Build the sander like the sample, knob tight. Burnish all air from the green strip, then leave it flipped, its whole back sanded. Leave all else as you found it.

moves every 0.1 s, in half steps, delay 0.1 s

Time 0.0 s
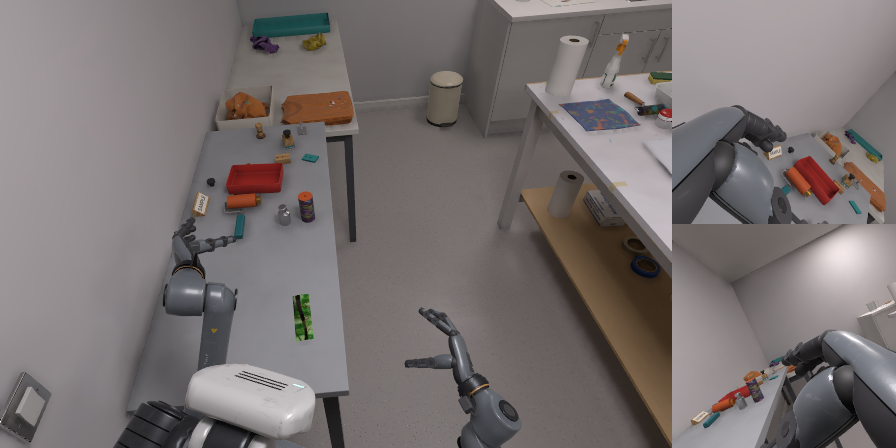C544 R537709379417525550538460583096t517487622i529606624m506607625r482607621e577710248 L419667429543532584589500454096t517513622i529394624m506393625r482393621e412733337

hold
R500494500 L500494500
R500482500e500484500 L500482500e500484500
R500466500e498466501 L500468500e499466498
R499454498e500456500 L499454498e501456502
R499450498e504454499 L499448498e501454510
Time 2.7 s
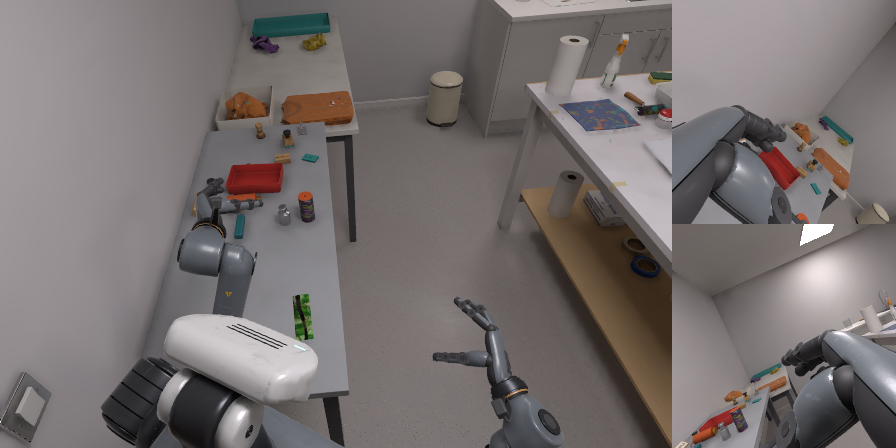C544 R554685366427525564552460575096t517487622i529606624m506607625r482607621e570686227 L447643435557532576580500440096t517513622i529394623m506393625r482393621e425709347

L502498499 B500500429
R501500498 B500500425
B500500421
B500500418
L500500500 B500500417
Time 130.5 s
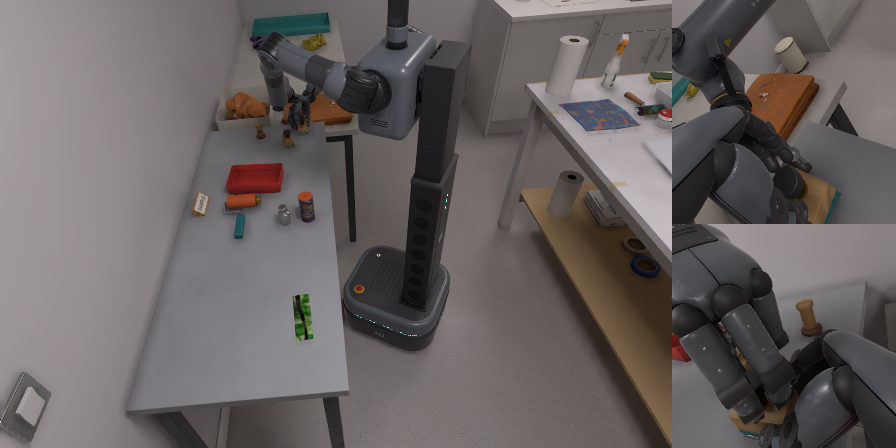C544 R451736666515557419402500482034t517516624i525567625m506567624r486543556e549689682 L453726660500600499466499406040t517482623i526425625m506425624r487460562e450620572

L498500501501402502500e472534464
L496500501501402502500
L499500504500402500500r500500501
L499500504500402500500e518522537
L499502502500404500500
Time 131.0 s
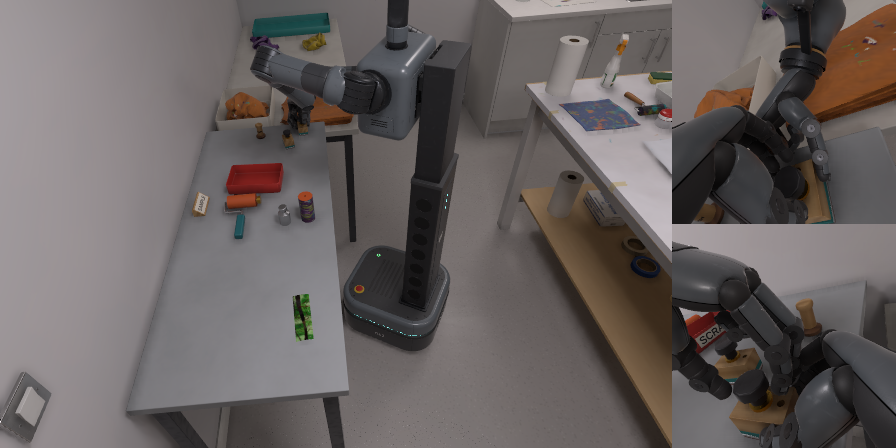C544 R451736666515557419402500482034t517516624i525567625m506567624r486543556e549689682 L453726660500600499553499415041t517482623i526425625m506424624r487460566e445627567

L499502502498402501500e535522555
L501502502498402501500
L501500502499402502500e546532558
L500502500498402501500
L500502500498408501500
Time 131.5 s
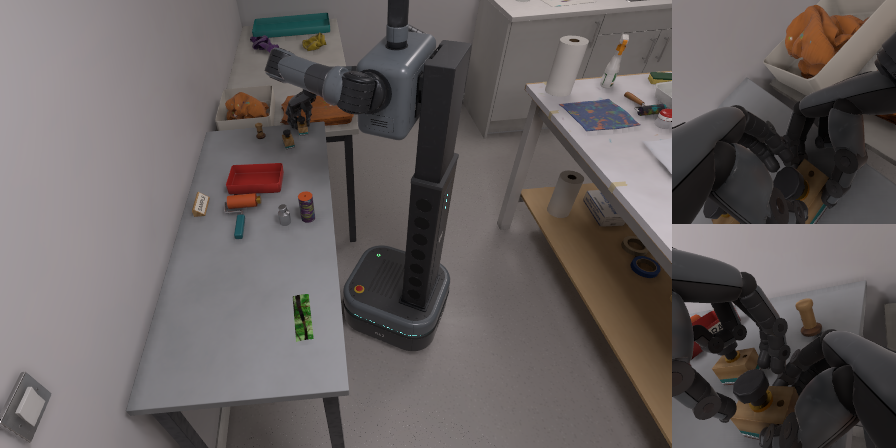C544 R451736666515557419402500482034t517516624i525567625m506567624r486543556e549689682 L453726660501600500599499489041t517482623i526425625m506424624r487460567e454634581

L500504500498442501500
L501502502
hold
hold
L498502501500502500500t500497500i500503500m500502500
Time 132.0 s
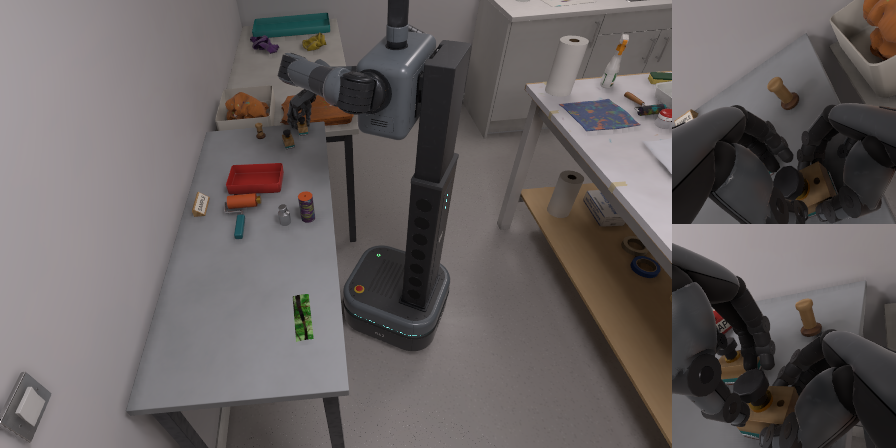C544 R451736666515557419402500482034t517516624i525567625m506567624r486543556e549689682 L453726660500600500595500533041t517482623i526425625m506424624r487460567e461640587

L499502502500504500500t500495500i500505500m500504500
L499500502500506500500
L498500501500508500500t500496500i500505500m500504500
L498500501500510500500t500496500i500505500m500504500e495490495
L500502500500514500500i500505500m500504500e495486497
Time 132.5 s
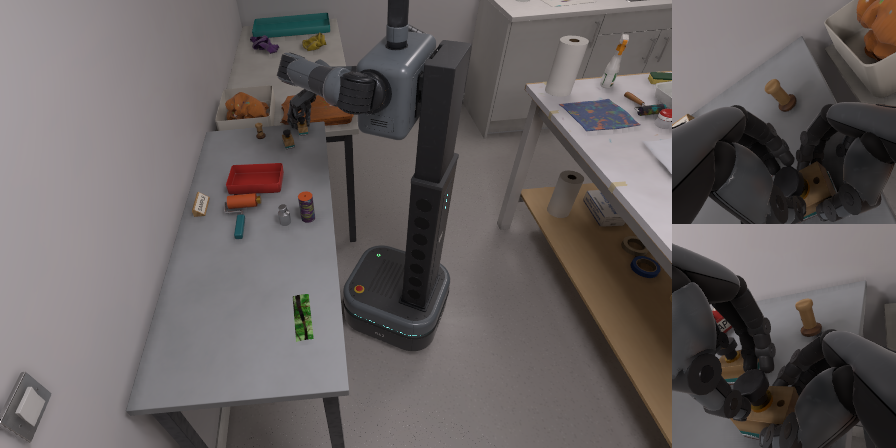C544 R451736666515557419402500482034t517516624i525567625m506567624r486543556e549689682 L453726660500600500596500528032t517477623i526430625m506428624r487460567e460640586

L501502502500526500500t500502500i500505500m500504500
L499502502500544500500i500500499m500504500
L499500502499572498500m500504501
L501500502499596498500t500496500i500503500m500500499e456458450
L501500502502608499500t500491499i500505500m500502499r500500498
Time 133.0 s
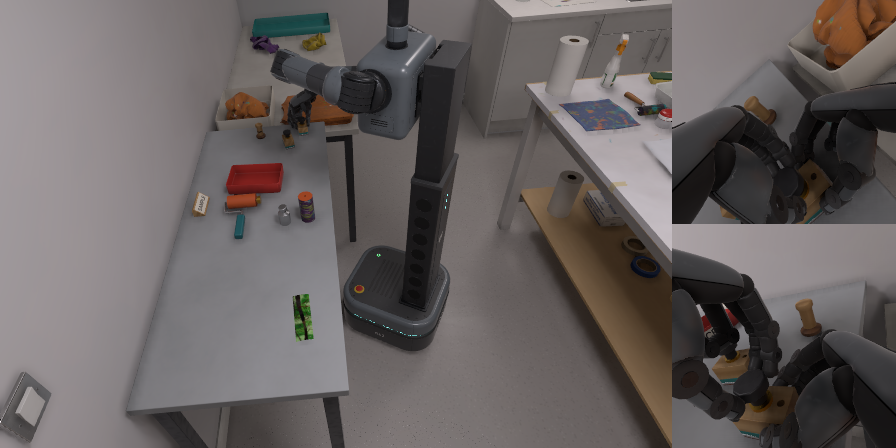C544 R451736666515557419402500482034t517516624i525567625m506567624r486543556e549689682 L453726661500600499600500493029t517479624i525433624m506434625r487460567e455635582

L500502500502610499500t501486497i499507499m500504498r500500497e457470437
L500502500500610500500t500487497i499507498m500505498
L498502501499610498500t500487497i499508498m500506498r500500497e475476453
L498502501501610498500r500500497
L498502501501610498500
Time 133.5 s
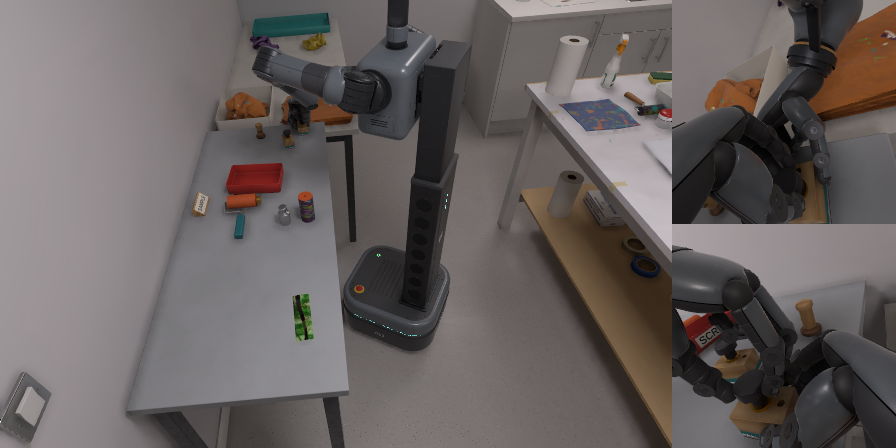C544 R451736666515557419402500482034t517516624i525567625m506567624r486543556e549689682 L454726661499600499546499411024t517475623i525435625m506434624r487460564e446626567

L496504501500610500500r500500497
L496504501500608500500e543478561
L495502503501608498500
L495502503499610498500t501487497r500499497e519562541
L494502502500602500500e511590532
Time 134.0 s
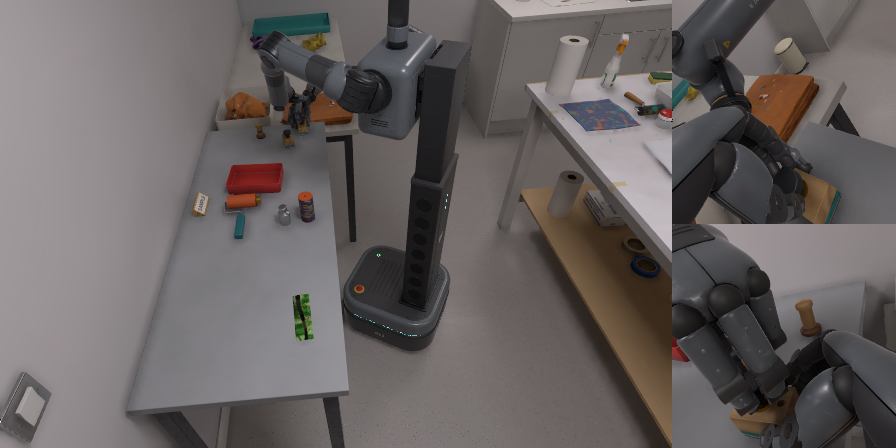C544 R451736666514557419402500482034t516517624i525567625m506567624r486543556e549689682 L454726661499600500448500415024t517475623i525435625m506434624r487460560e452621575

L491506498498592501500
L494504502498568501500
L497504503498532501500r500498499
hold
hold
